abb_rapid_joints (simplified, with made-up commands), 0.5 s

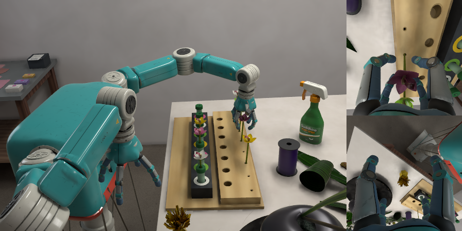R joints 95 81 -48 130 129 -105 -11, 271 -261 310, 0 0 -100, 0 100 0, 126, tips 0 -73 123, 72 0 123, 0 72 123, -72 0 123. L joints 81 62 -74 78 -84 93 -94, 528 355 126, -6 4 -100, -59 -81 1, 48, tips 0 29 123, 32 0 123, 0 -32 123, -32 0 123. Torso joints 607. Base. Camera 562 -931 869, -21 85 -47, 98 20 -7
T_ROB_R: MoveAbsJ [94.8,80.9,-47.9,129.8,129.4,-105.3,-10.9], v10, fine, tool0;
T_ROB_R: g_MoveTo 126.1;
T_ROB_R: Set_thumb [0.0,-72.6,123.2];
T_ROB_R: Set_index [72.4,0.0,123.3];
T_ROB_R: Set_middle [0.0,72.4,123.3];
T_ROB_R: Set_ring [-72.4,0.0,123.3];
T_ROB_L: MoveAbsJ [81.1,61.8,-74.3,77.6,-83.7,92.5,-93.7], v10, fine, tool0;
T_ROB_L: g_MoveTo 47.6;
T_ROB_L: Set_thumb [0.0,29.4,123.4];
T_ROB_L: Set_index [31.6,0.0,123.0];
T_ROB_L: Set_middle [0.0,-31.6,122.9];
T_ROB_L: Set_ring [-31.7,0.0,123.2];
Set_torso [607.0];
Set_base [0.0,0.0,0.0];

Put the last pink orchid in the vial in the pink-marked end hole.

T_ROB_L: MoveAbsJ [80.9,61.8,-74.3,78.0,-83.8,92.3,-93.5], v10, fine, tool0;
T_ROB_L: g_MoveTo 29.7;
T_ROB_L: Set_thumb [0.0,18.0,123.4];
T_ROB_L: Set_index [22.5,0.0,123.0];
T_ROB_L: Set_middle [0.0,-24.1,122.9];
T_ROB_L: Set_ring [-22.5,0.0,123.2];
